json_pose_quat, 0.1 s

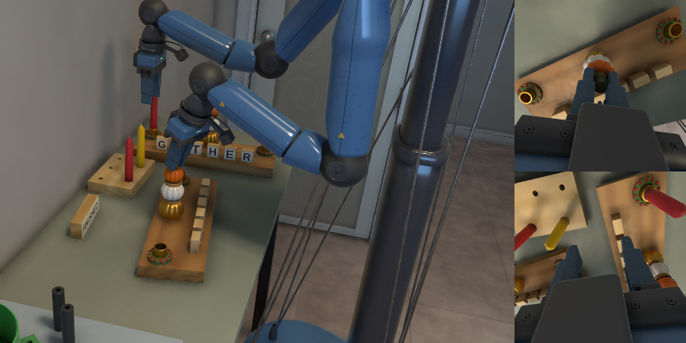R 577 -173 202, 0 0 -100, 0 -100 0, 52. L 409 132 180, 30 -13 -95, -40 -92 0, 17. Base. Camera 61 1308 803, 12 -88 -46, -98 -19 11
{"right": {"position": [0.577, -0.173, 0.202], "rotation": [0.001, -1.000, 0.002, -0.001], "gripper": 0.052}, "left": {"position": [0.409, 0.132, 0.180], "rotation": [0.034, 0.965, -0.203, 0.162], "gripper": 0.017}, "base": [0.000, 0.000, 0.000]}

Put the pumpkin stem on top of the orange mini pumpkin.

{"right": {"position": [0.578, -0.172, 0.201]}, "left": {"position": [0.408, 0.133, 0.170], "rotation": [0.034, 0.966, -0.202, 0.157], "gripper": 0.008}}
